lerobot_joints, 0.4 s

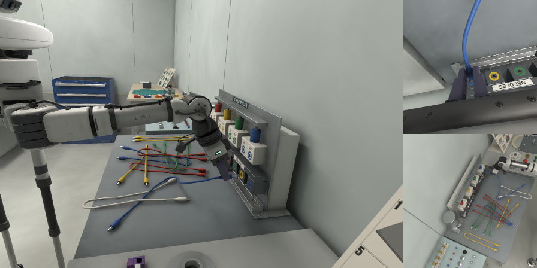R joints 46 97 -85 73 92 -72 7, 935 -69 914, 40 15 -90, -34 94 0, 13. Torso joints 544. Base. Camera 926 -680 1240, -10 94 -32, 99 13 5
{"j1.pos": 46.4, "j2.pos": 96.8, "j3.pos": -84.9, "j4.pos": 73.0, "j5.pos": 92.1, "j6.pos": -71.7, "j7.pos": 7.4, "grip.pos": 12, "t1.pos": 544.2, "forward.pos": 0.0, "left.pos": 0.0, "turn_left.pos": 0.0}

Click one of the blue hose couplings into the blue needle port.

{"j1.pos": 41.2, "j2.pos": 94.8, "j3.pos": -85.3, "j4.pos": 64.5, "j5.pos": 90.6, "j6.pos": -70.8, "j7.pos": 3.6, "grip.pos": 0, "t1.pos": 544.2, "forward.pos": -0.1, "left.pos": -0.1, "turn_left.pos": 0.0}
